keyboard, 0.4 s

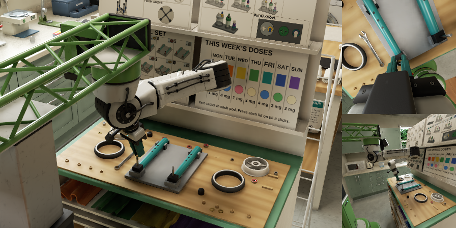R -113 941 1458, 20 96 20, 70 0 -71, 16. Base. Camera 1059, 0 47 88, 100 -1 0

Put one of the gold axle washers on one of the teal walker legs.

> a1 f6 x16
